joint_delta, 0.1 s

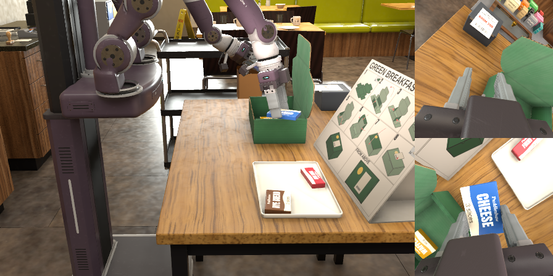R joints -4 33 5 105 -20 25 46, 516 -192 133, 24 -13 -96, -44 -90 1, 55. L joints 2 -18 75 94 -1 -27 26, 509 201 166, 83 1 -56, 26 -90 35, 40. Torso joints 683. Base. Camera 333 -1335 520, -2 92 -38, 100 2 -2

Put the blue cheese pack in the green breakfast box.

R422495502507547484394490 L501500500500497500502500 B500500500
